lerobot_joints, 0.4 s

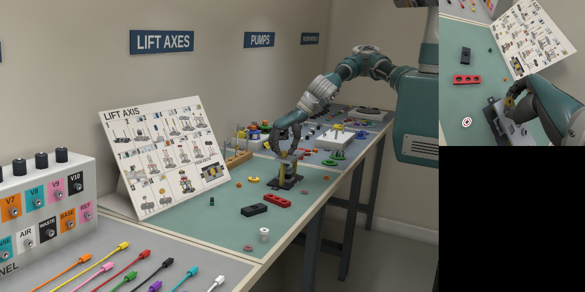R joints 107 48 -112 133 -122 55 -116, 433 -36 123, -1 -1 -100, 84 54 -1, 23, tips 15 28 124, 24 64 126, 6 67 126, -10 40 66, -21 39 59. Torso joints 695. Base. Camera -11 1234 504, 45 -85 -27, -87 -48 5
{"j1.pos": 107.1, "j2.pos": 48.0, "j3.pos": -112.1, "j4.pos": 133.1, "j5.pos": -121.5, "j6.pos": 55.3, "j7.pos": -115.7, "grip.pos": 24, "thumb_x.pos": 15.1, "thumb_y.pos": 27.5, "thumb_z.pos": 124.2, "index_x.pos": 24.3, "index_y.pos": 64.0, "index_z.pos": 125.6, "middle_x.pos": 6.0, "middle_y.pos": 67.3, "middle_z.pos": 125.5, "ring_x.pos": -9.7, "ring_y.pos": 39.7, "ring_z.pos": 66.1, "little_x.pos": -21.2, "little_y.pos": 39.0, "little_z.pos": 59.1, "t1.pos": 695.2, "forward.pos": 0.0, "left.pos": 0.0, "turn_left.pos": 0.0}

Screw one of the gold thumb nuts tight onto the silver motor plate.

{"j1.pos": 109.8, "j2.pos": 49.4, "j3.pos": -115.9, "j4.pos": 130.6, "j5.pos": -114.8, "j6.pos": 45.5, "j7.pos": -131.3, "grip.pos": 4, "thumb_x.pos": 16.1, "thumb_y.pos": 40.3, "thumb_z.pos": 120.6, "index_x.pos": 22.9, "index_y.pos": 57.9, "index_z.pos": 123.5, "middle_x.pos": 6.1, "middle_y.pos": 60.1, "middle_z.pos": 123.1, "ring_x.pos": -9.7, "ring_y.pos": 40.0, "ring_z.pos": 62.6, "little_x.pos": -21.2, "little_y.pos": 39.0, "little_z.pos": 57.3, "t1.pos": 695.1, "forward.pos": 0.0, "left.pos": -0.1, "turn_left.pos": 0.0}
